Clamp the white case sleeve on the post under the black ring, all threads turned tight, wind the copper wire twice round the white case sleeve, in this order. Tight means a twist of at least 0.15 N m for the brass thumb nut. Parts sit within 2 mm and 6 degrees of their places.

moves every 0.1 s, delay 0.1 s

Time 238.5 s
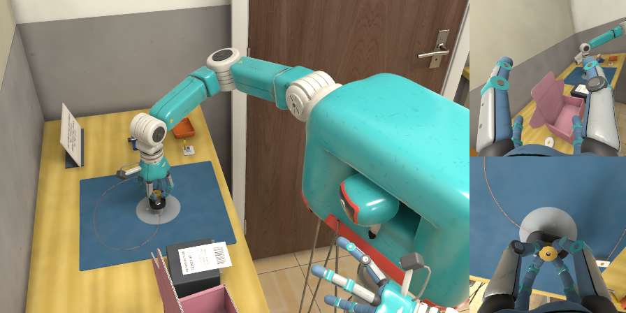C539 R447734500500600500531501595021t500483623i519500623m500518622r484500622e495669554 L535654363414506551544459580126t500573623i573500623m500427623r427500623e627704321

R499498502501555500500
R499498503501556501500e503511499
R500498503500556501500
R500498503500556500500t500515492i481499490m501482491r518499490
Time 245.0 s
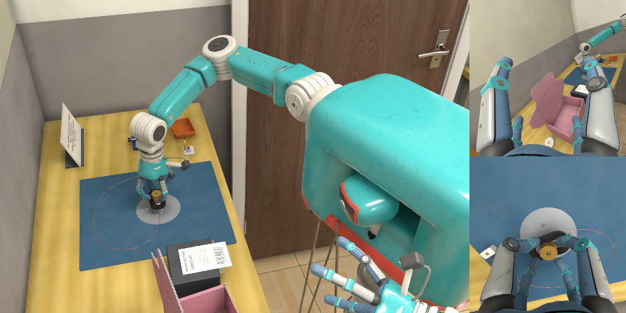C539 R447733501499600500420499440036t500476623i525500623m500525623r475500623e493660553 L535654363414506551544459580126t500573623i573500623m500427623r427500623e627704321

R500499500500501500500t500506500i495500500m500495500r504500500
Rt500506500i494500500m500495500r504500500
Rt500506500i495500500m500495500r504500500
R501498501500501500500t500501500i494500500m500495500r504500500
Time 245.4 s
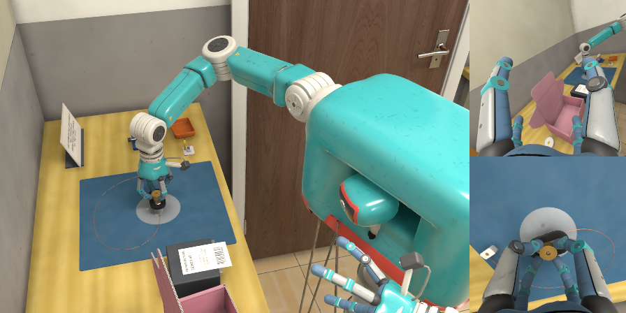C539 R447733501499600500420499440024t500482624i520500624m500520624r480500623e493660553 L535654363414506551544459580126t500573623i573500623m500427623r427500623e627704321

R500498501500513500500t500500499i499500499m500500499r504500500
R500499500500535500500t500503499i497500499m500497499r501500500e501506500
R500499500500550500500t500509496i489500495m500490495r507500496
R501499501500554500500t500514494i482500491m500483492r514500493
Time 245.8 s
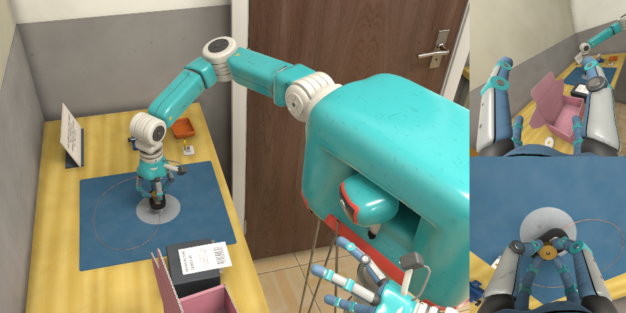C539 R447733501500600500402500481023t500482624i519500624m500519623r482500623e493661553 L535654363414506551544459580126t500573623i573500623m500427623r427500623e627704321

R500499501500555501500i483500492m500484493
R500498501500555501500i483500492m500483493e502508500
R500498501500555500500t500514493i481500490m500482491r515500492
R500499501500556500500t500515492i479500489m500480490r517500491
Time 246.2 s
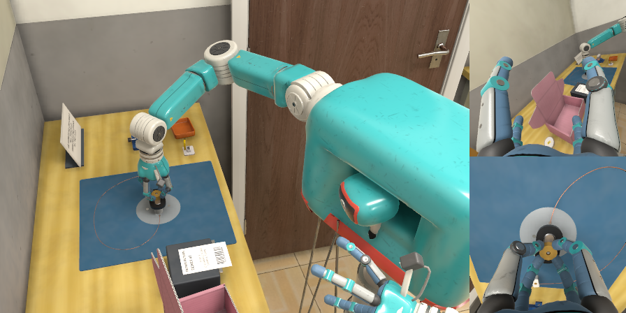C539 R447733500499600500414499550022t500483624i518500623m500518623r483500622e494663554 L535654363414506551544459580126t500573623i573500623m500427623r427500623e627704321

R500498501500555501500t500516492m500480489
R500498501500555501500
R500498501500555500500
R500498501500555500500
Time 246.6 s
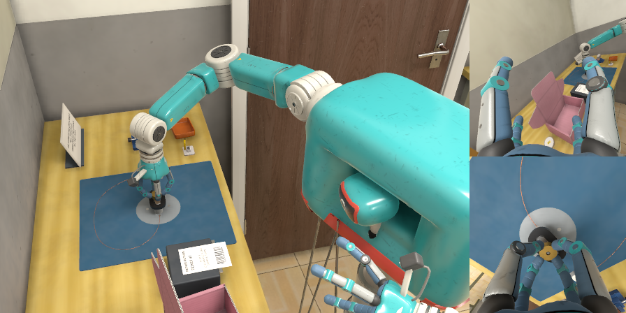C539 R447733500499600500489500599021t500483624i518500623m500518623r483500622e495667554 L535654363414506551544459580126t500573623i573500623m500427623r427500623e627703321

R500498501501555500500e502509500
R501498502501556500500
R501498502500555500500
R501498501500555501500e504511500
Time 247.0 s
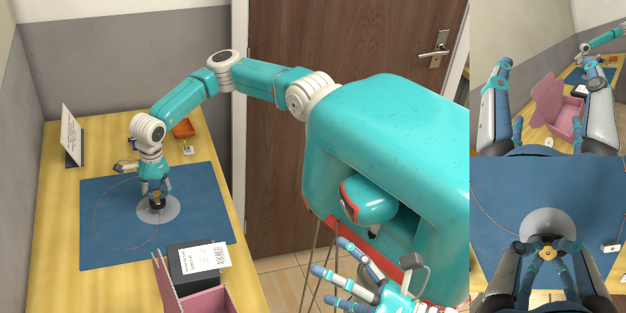C539 R447733500500600500566500575021t500483624i518500623m500518623r483500622e496670554 L535654363414506551544459580126t500573623i573500623m500427623r427500623e627704321

R501498501501555500500
R501498501500555500500
R501498501500555500500
R501498501500555500500t500514494i482499491m501483492r515499493
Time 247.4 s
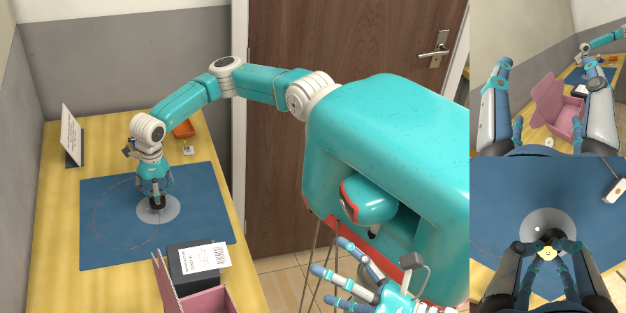C539 R447733500499600500599501512021t500483624i518500623m500518623r483500622e497674553 L535654363414506551544459580126t500573623i573500623m500427623r427500623e627704321

R501498501500555500500t500515492i480499489m501481490r517499491e504515497
R502498500500555500500t500514493i482499491m501482491r515499492
R502498500501555500500t500512494i484499492m501484492r513499493
R501498500501555500500t500514493i482499491m501482491r515499492
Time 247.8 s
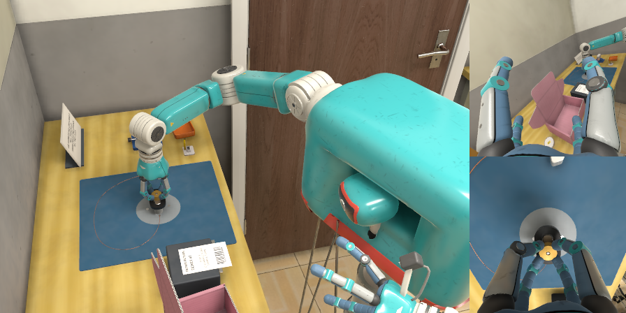C539 R447733501499600500576500435021t500483624i518500623m500518623r482500622e498680552 L535654363414506551544459580126t500573623i573500623m500427623r427500623e627704321

R501498500500555500500t500515492i480499490m501480490r517499491
R501498499500555501500t500514493i482499491m501482491r515499493
R501498499500555501500t500512494i484499492m501484492r513499494e505519493
R501498499500555500500i485499493m501485493r512499494
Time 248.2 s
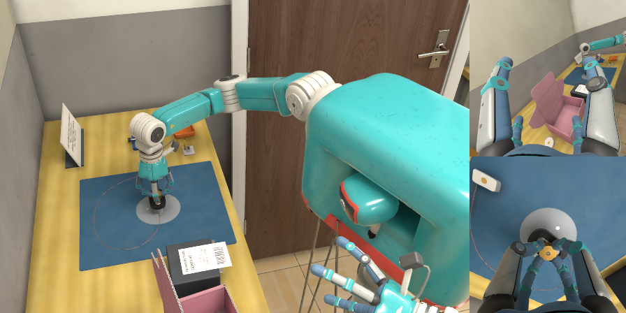C539 R447733501499600501504501400021t500483624i518500623m500518623r482500622e500686550 L535654364414506551544459580126t500573623i573500623m500427623r427500623e627704321

R501498499500543500500t500513494i483499492m501483492r514499493
R501498499500521500500t500515492i481499490m501481490r516499491
Rt500513494i483499492m501483492r515499493
Rt500515493i481499491m501481491r516499492
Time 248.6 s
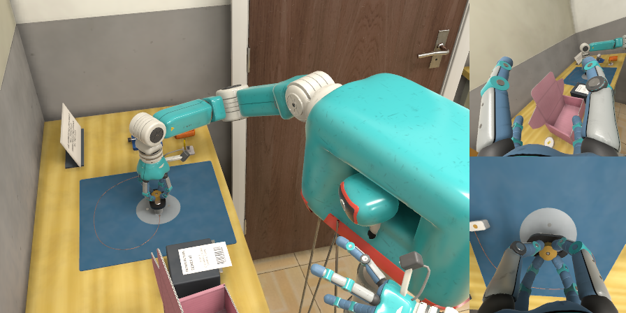C539 R447733501500600501455500411021t500483624i518500623m500518623r482500622e501692548 L535654364414506551544459580126t500573623i573500623m500427623r427500623e627704321

Rt500516492i479499489m501479489r518499491
Rt500508496i489499495m500489495r510500496
Rt500500499i501500500m500499500r501500500
R501498499500496501500t500498500i502500500m500502500r499500500
R501498499500490500500t500498500i503500500m500503500r497500500
R501498499500477500500t500497500i503500500m500504500r497500500
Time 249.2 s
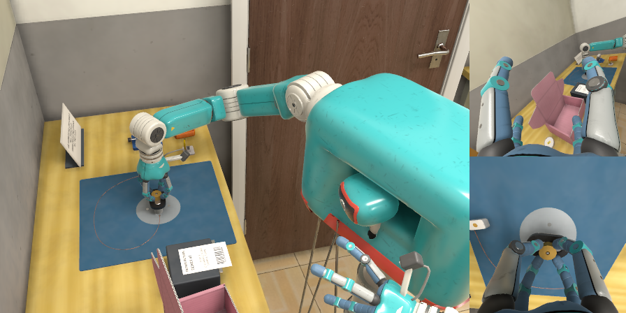C539 R447733501499600501459500409026t500481624i519500624m500520624r480500623e501691548 L535654364414506551544459580126t500573623i573500623m500427623r427500623e627704321

R500499499499461500500t500492499i507500499m500507499r493500499
R501499500500450500500m500505500r493500500
R501499501500446500500i504500500m500503500r496500500
R500499501500445499500t500499500r499500500e497486505
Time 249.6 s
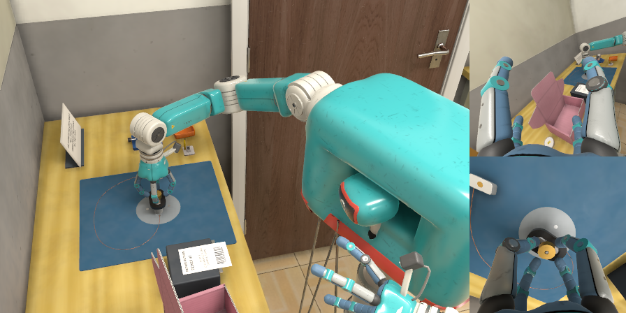C539 R447733500499600500528501404039t500473623i525500623m500526623r474500623e499684551 L535654363414506551544459580126t500573623i573500623m500427623r427500623e627704321

R500499501500446499500t500501500r501500500
R500498500500446500500
R501499501500446500500
R501499501500446500500
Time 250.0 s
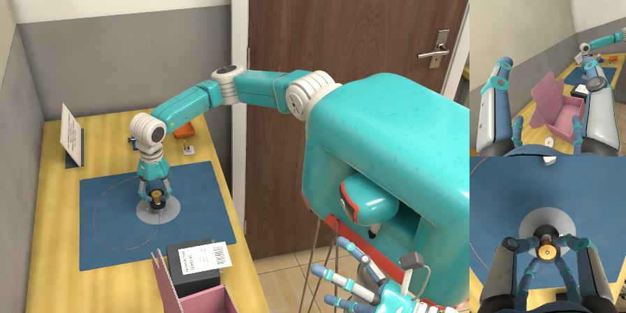C539 R447733500499600501589501455038t500474623i526500624m500526623r474500623e498678553 L535654363414506551544459580126t500573623i573500623m500427623r427500623e627704321

R500499501500446500500e498489503
R500498500500445499500
R500498500500445499500
R500499500500446500500
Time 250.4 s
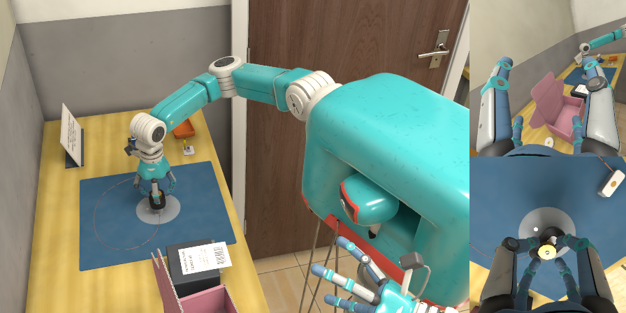C539 R447733500500600501597500525038t500474623i526500624m500526623r474500623e496674553 L535654363414506551544459580126t500573623i573500623m500427623r427500623e627704321

R501499501499446500500e499493501
R501499501499446500500
R500499501500446500500
R500498500500446500500
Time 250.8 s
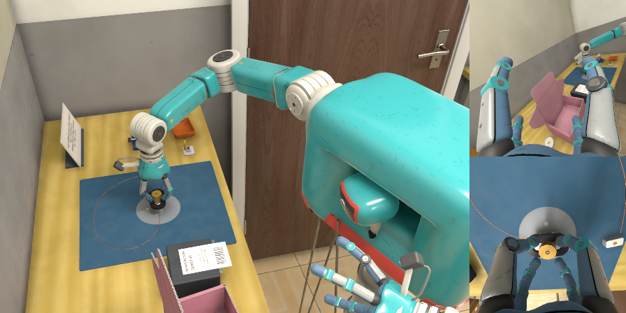C539 R447733501499600500540500592038t500474623i526500624m500526623r474500623e495669554 L535654364414506551544459580126t500573623i573500623m500427623r427500623e627703321

R500498500500446500500
R501499500500446500500e498494500
R501499500500445499500
R500499500500445499500
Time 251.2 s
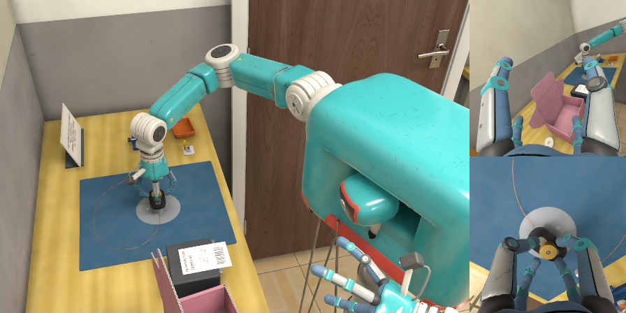C539 R447733500499600500470500595038t500474623i526500624m500526623r474500623e495666554 L535654363414506551544459580126t500573623i573500623m500427623r427500623e627704321

R500498501500446500500
R501499501500446500500
R501499501500446500500e500499500
R500499500500446500500
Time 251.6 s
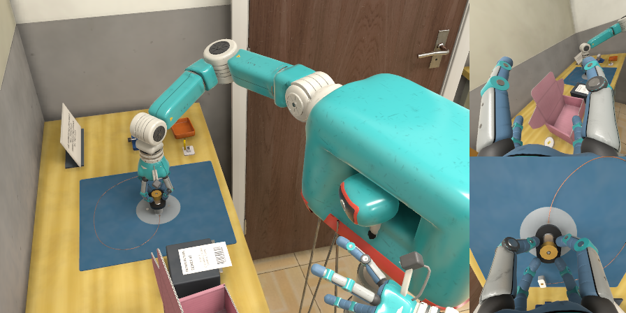C539 R447733501499600500410499543038t500474623i526500624m500526623r474500623e494662554 L535654363414506551544459580126t500573623i573500623m500427623r427500623e627704321

R500499500500446499500
R500498500500445499500
R500498500500445500500
R501499500500458500500
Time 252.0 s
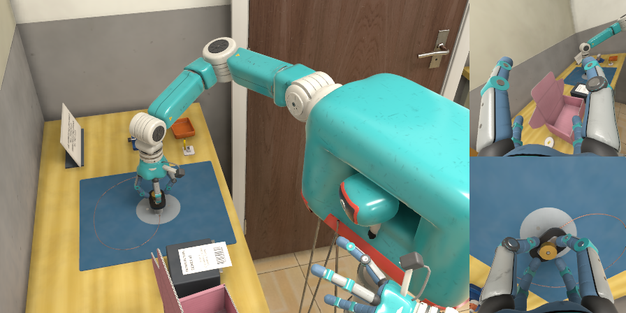C539 R447733500499600500411500454038t500474623i526500624m500526623r474500623e493660553 L535654363414506551544459580126t500573623i573500623m500427623r427500623e627704321

R501499501500480500500
hold
R500499500
R500499500500500500500
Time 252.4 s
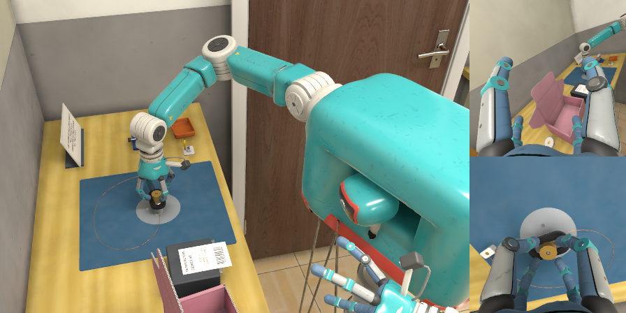C539 R447733500499600500421500439038t500474623i526500624m500526623r474500623e493660553 L535654363414506551544459580126t500573623i573500623m500427623r427500623e627704321

hold
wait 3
R500500501
hold
R501500500
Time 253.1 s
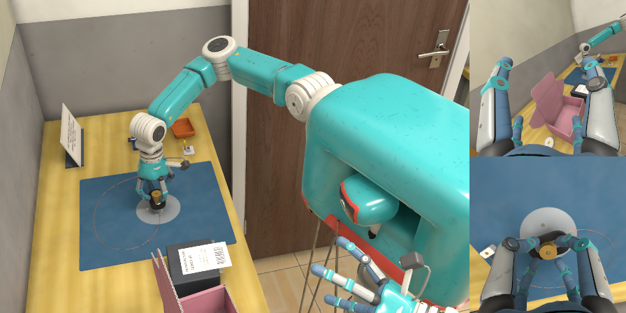C539 R447733501499600500421500439038t500474623i526500624m500526623r474500623e493660553 L535654363414506551544459580126t500573623i573500623m500427623r427500623e627704321

hold
hold
Rt500504500i495500500m500495500r503500501
Rt500505500i494500500r504500501
R500499501500501500500t500505500i494500500m500494500r505500500
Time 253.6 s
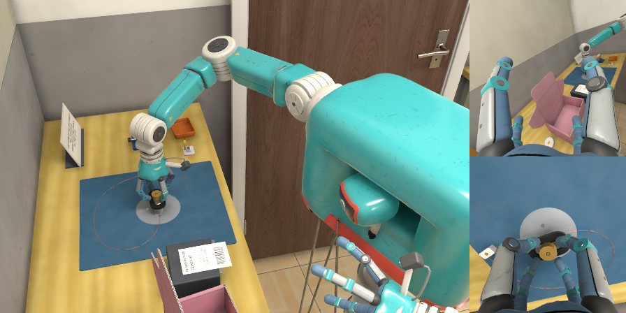C539 R447734501499600500421500439032t500477623i523500624m500523623r476500624e493660553 L535654363414506551544459580126t500573623i573500623m500427623r427500623e627704321

Rt500505500i494500500m500494500r506500500
R500499500500501500500t500505500i494500500m500494500r506500500
R501499500500504500500t500505500i498500499m500499499r506500499
R501499501500522500500t500500499r506500499
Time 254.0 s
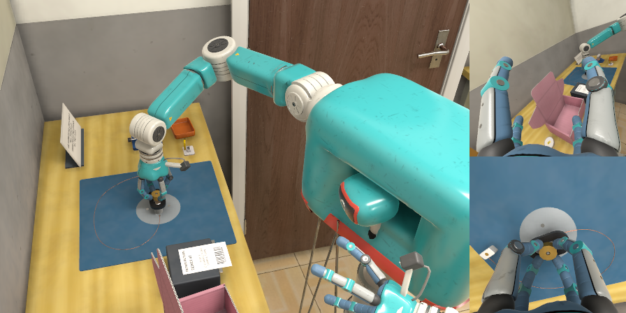C539 R447733501499600500419500442024t500482624i519500624m500519624r481500624e493660553 L535654363414506551544459580126t500573623i573500623m500427623r427500623e627704321

R501499500500542500500t500508496i486500493m500486493r512500494
R500499500500551500500t500514492i476500487m500475487r521500488e502507501
R500499500500552501500t500516492i474500486m500474487r523500487
R501498500500552501500m500476487r522500487
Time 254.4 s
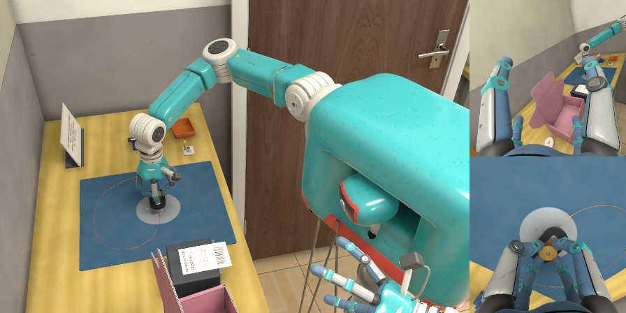C539 R447734501499600500400499507021t500483623i518500623m500518623r483500623e493662553 L535654363414506551544459580126t500573623i573500623m500427623r427500623e627704321

R501498500500552501500
R500498501500552500500
R500498501500552500500e502508500
R500498501500553500500
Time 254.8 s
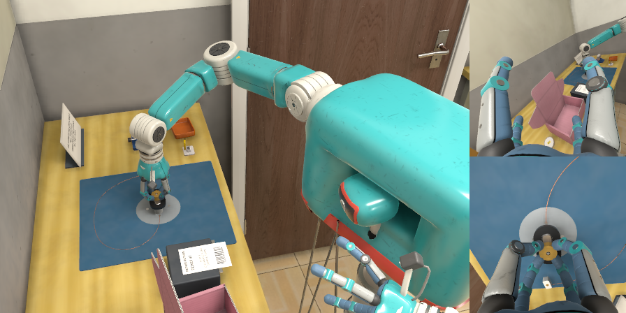C539 R447734500500600500434499575021t500483623i518500623m500518623r483500623e494665553 L535654363414506551544459580126t500573623i573500623m500427623r427500623e627704321

R500498501500553501500
R500498501500552501500t500516491i474500485m500475486r523500486
R500498501500552501500t500519489i472500483m500473483r526500483
R500498501500552500500t500521488i469500480m500470481r529500481e502511499
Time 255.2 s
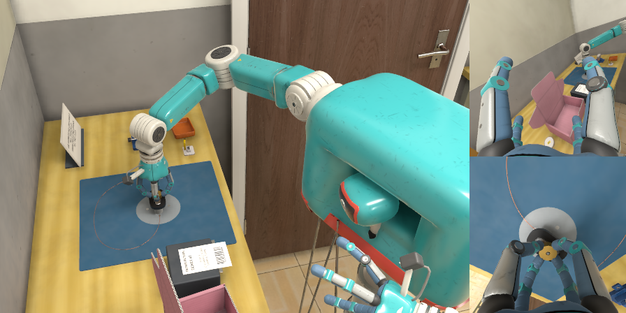C539 R447734500499600500507500600021t500483623i518500623m500517623r483500623e495667554 L535654363414506551544459580126t500573623i573500623m500427623r427500623e627704321

R500498501500552500500t500521487i468500479m500469479r530500479
R500498501500552500500t500519489i471500482m501472482r527500482
R501498501501552501500t500516491i475500486m501476486r524500486
R501498501501553501500t500518489i473500483m501473483r526500483
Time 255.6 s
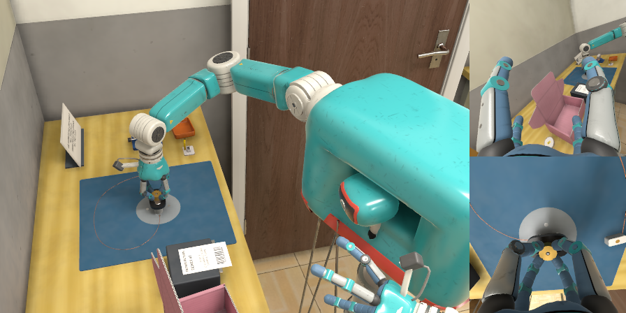C539 R447734500499600500575500566021t500483623i518500623m500517623r483500623e496671553 L535654363414506551544459580126t500573623i573500623m500427623r427500623e627704321

R501498501500553500500t500520488i470500480m501470481r529500480
R501498501500552500500t500521487i468500479m501469479r530500479e503513498
R501498501500551500500
R501498501500546500500
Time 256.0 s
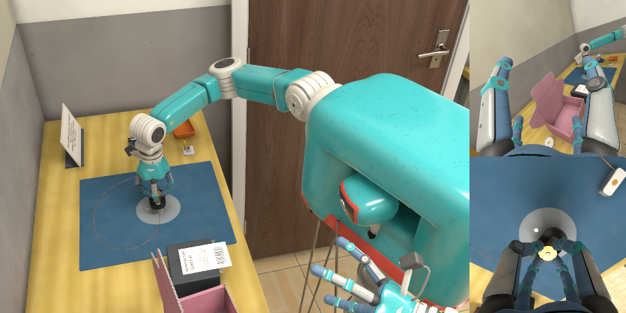C539 R447734500499600500600501503021t500483622i517500623m500517623r483500623e497675553 L535654363414506551544459580126t500573623i573500623m500427623r427500623e627704321

R501498500500540500500
R501498500500533500500
R501498500500527501500t500519489i472500482m501472482r527500482
R501498500500522501500t500515492i477500487m501477487r522500487
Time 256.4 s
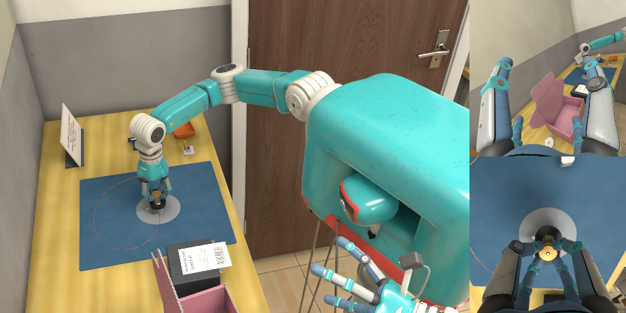C539 R447734501500600500586500449021t500483622i517500623m500517623r483500623e498679552 L535654363414506551544459580126t500573623i573500623m500427623r427500623e627704321

R501498500500518500500m501477487
R501498500500517500500m501477487
R501498500500517500500m501477487
R501498500500516500500
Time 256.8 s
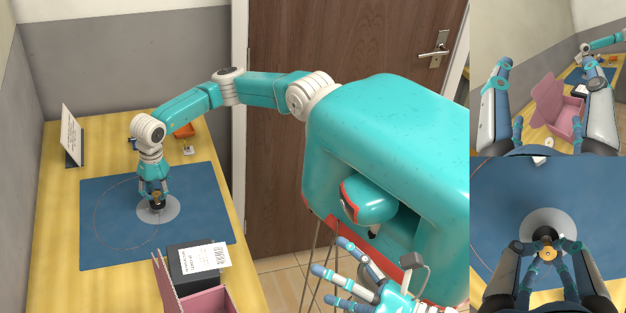C539 R447734501499600500568501426021t500483623i518500623m500517623r483500623e498681552 L535654363414506551544459580126t500573623i573500623m500427623r427500623e627704321

R501498500500516500500t500516491i475500485m501476486r524500485
R501498500500517500500t500518490i472500483m501473484r527500483
R501498500500516500500t500520488i470500480m501470481r529500480
R501499500500498500500t500521487i469500479m501469479r530500479
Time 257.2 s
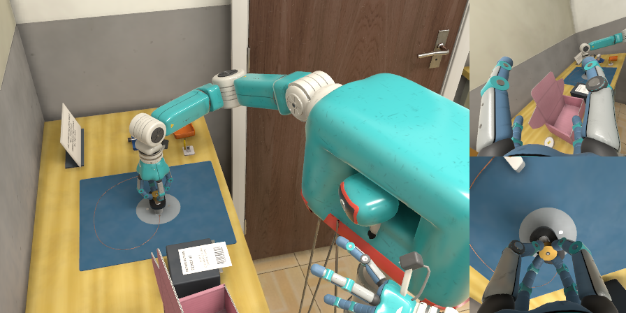C539 R447734501499600500546500411021t500483623i518500623m500518623r483500623e499683551 L535654363414506551544459580126t500573623i573500623m500427623r427500623e627704321

Rm501469479
Rm501469479
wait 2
Rt500517490i474500484m501474484r525500484
R501498500t500507497i489500495m500489495r511500495
Rt500499500i501500500m500501500r499500500
Rt500498500i502500500m500502500r498500500
Rt500497500i503500500m500503500r497500500
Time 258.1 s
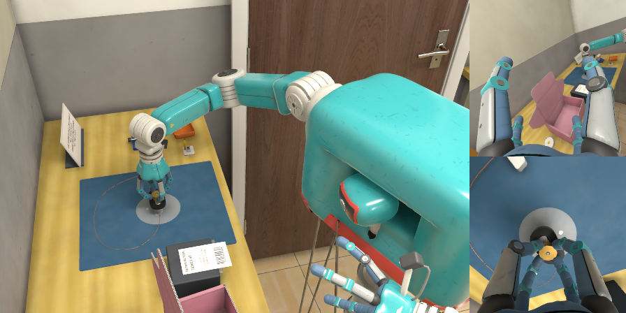C539 R447734501499600500553500415024t500481623i519500624m500519623r481500623e499682552 L535654363414506551544459580126t500573623i573500623m500427623r427500623e627704321

Rt500497500i503500500m500504500r497500500
Rt500493500i507500500m500507500r493500500
Rt500495500
Rt500496500
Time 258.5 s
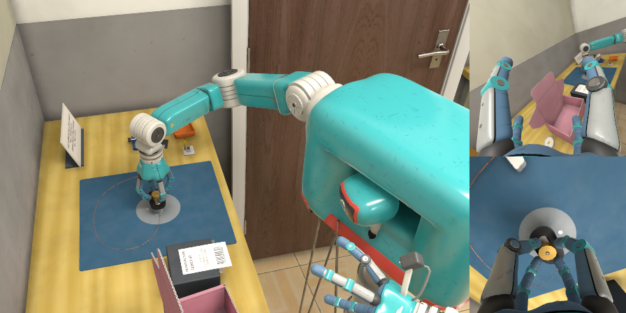C539 R447734501499600500552500415035t500476623i524500624m500524623r477500623e499682552 L535654363414506551544459580126t500573623i573500623m500427623r427500623e627704321

hold
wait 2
R500498500
R500492501
R500484502
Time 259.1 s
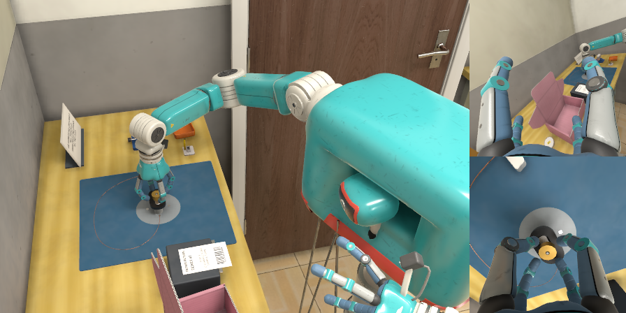C539 R447733501499600500552500415040t500473623i527500624m500527623r473500623e498681552 L535654363414506551544459580126t500573623i573500623m500427623r427500623e627704321

R500478510504501503500
R499477521509502505500
R498484533513503507500
R497494541515504508500
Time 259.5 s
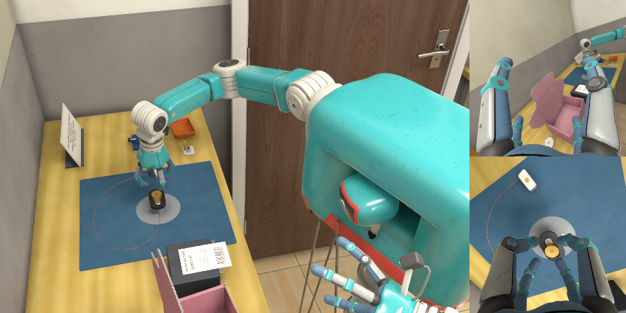C539 R446725507494599509550511414040t500473623i527500624m500527623r473500623e499676554 L535654363414506551544459580126t500573623i573500623m500427623r427500623e627704321

R497502544516504508500
R497506543516504508500
R498511537514503508500
R498515529512502507500
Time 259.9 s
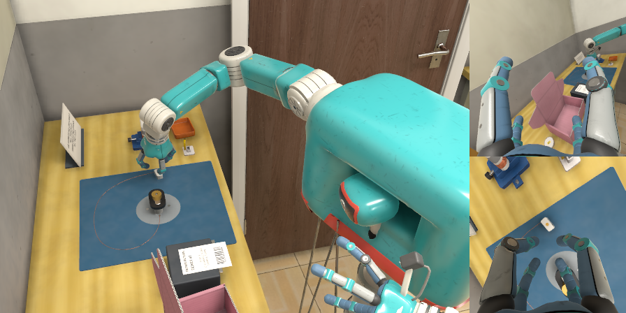C539 R444727528482592535541539417040t500473623i527500624m500527623r473500623e504669560 L535654363414506551544459580126t500573623i573500623m500427623r427500623e627704321

R499515520510502505500
R499512512507502504500
R500507506504501502500
R500503503502500501500
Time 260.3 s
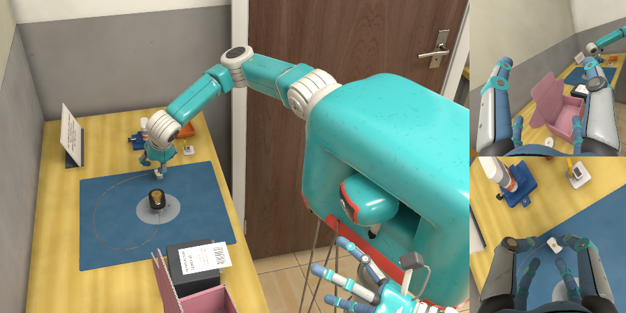C539 R443733534478587545536550421040t500473623i527500624m500527623r473500623e505670561 L535654363414506551544459580126t500573623i573500623m500427623r427500623e627704321

R501501501
hold
hold
Ri494500499m500493500r505500500
Rm500491501
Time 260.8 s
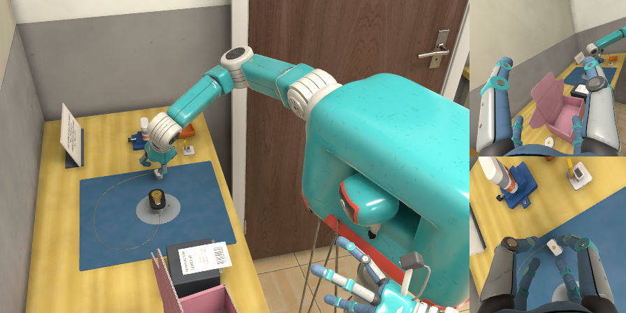C539 R444733534478586546536551422039t500473623i526500624m500526623r474500623e505670560 L535654363414506551544459580126t500573623i573500623m500427623r427500623e627704321

Rm500482493
Ri498500500m500482492
Rm500483491
Rm500484489
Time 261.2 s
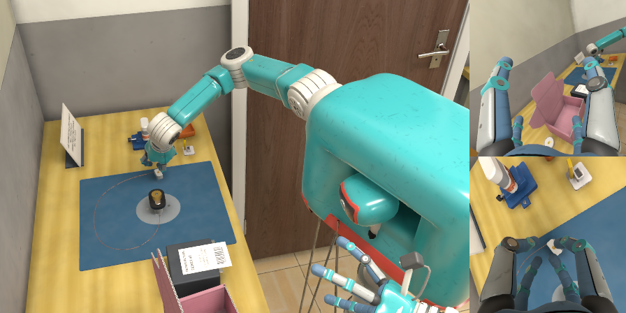C539 R444733534478586546536551422020t500473623i522500623m500506617r478500623e505670560 L535654363414506551544459580126t500573623i573500623m500427623r427500623e627704321

Rm500485488
Rm500486487
Rm500488486
Rm500489486
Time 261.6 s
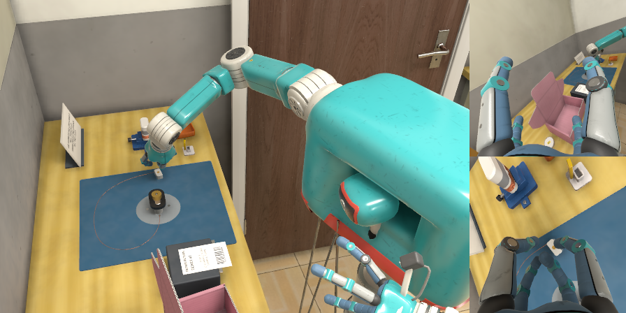C539 R444733534478586546536551422004t500473623i522500623m500491604r478500623e505670560 L535654363414506551544459580126t500573623i573500623m500427623r427500623e627704321

Rm500492487
Rm500495489
Rm500498492e502505500
R500499500m500500493e506518498
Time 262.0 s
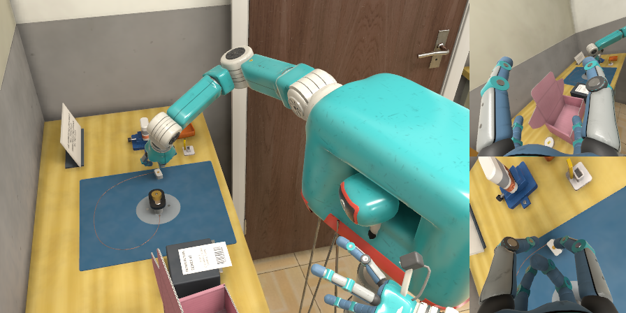C539 R444733534478586546536551422000t500473623i522500623m500482589r478500623e505670560 L535654363414506551544459580126t500573623i573500623m500427623r427500623e627704321

Rm500500494e510529496
Rm500501494e511533494
R500499500m500501495e511535491
Re511534489
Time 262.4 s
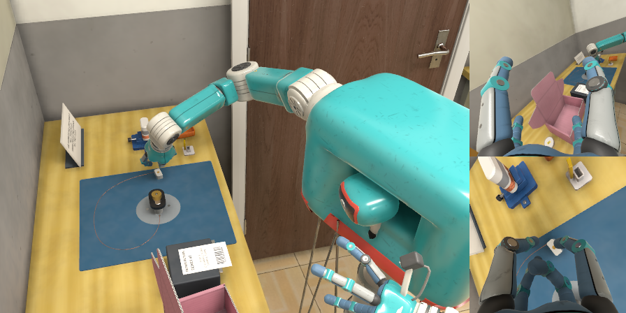C539 R443733535478586545536551422000t500473623i522500623m500482582r478500623e509681559 L535654364414506551544459580126t500573623i573500623m500427623r427500623e627704321

Re510532487
Re509530485
Re506521489
hold
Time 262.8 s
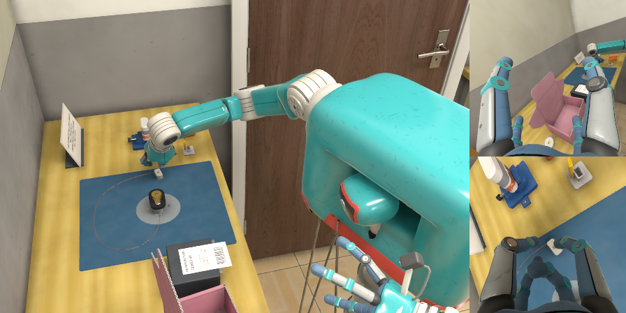C539 R443733535478586545536550422000t500473623i522500623m500483579r478500623e513695553 L535654363414506551544459580126t500573623i573500623m500427623r427500623e627704321

R500499500
hold
hold
R500505501e500496503
R499511503e499491506
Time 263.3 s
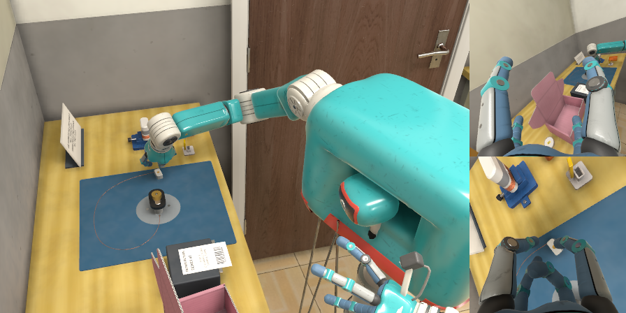C539 R443734535478586546536551422000t500473623i522500623m500483579r478500623e514697553 L535654363414506551544459580126t500573623i573500623m500427623r427500623e627704321

R499515504499500500500e499490507
R499516504e499490506
R499515503e497490505
R500514502e496490504
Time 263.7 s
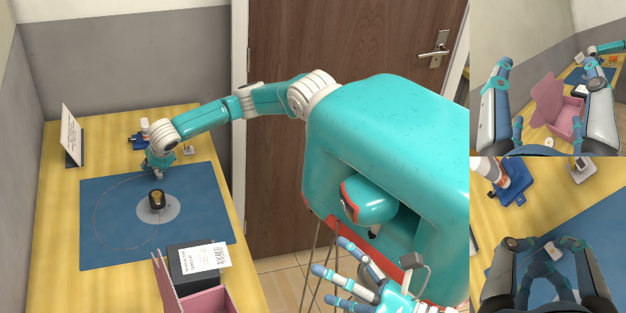C539 R443740536478586545536550421000t500473623i522500623m500483579r478500623e513693555 L535654363414506551544459580126t500573623i573500623m500427623r427500623e627704321

R501510500e497493503
R500505500e497494502
hold
hold
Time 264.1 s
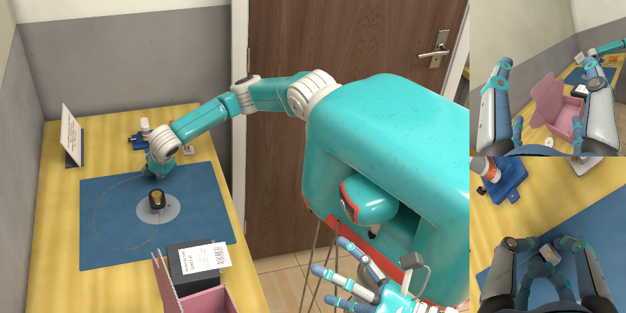C539 R442745536478586545536550421000t500473623i522500623m500483579r478500623e511689556 L535654363414506551544459580126t500573623i573500623m500427623r427500623e627704321

hold
Ri492500501r508500501
Ri483500492r517500492
Ri482500492r518500492
Ri483500490r517500490
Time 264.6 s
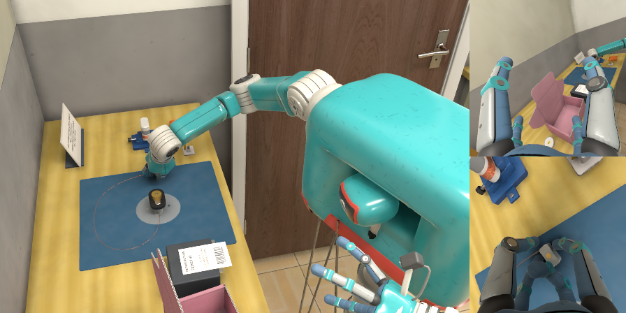C539 R442745536478587545536550421000t500473623i514500621m500483579r486500622e511689556 L535654363414506551544459580126t500573623i573500623m500427623r427500623e627704321

Ri484500490r517500490
hold
Ri484500490r516500490
hold
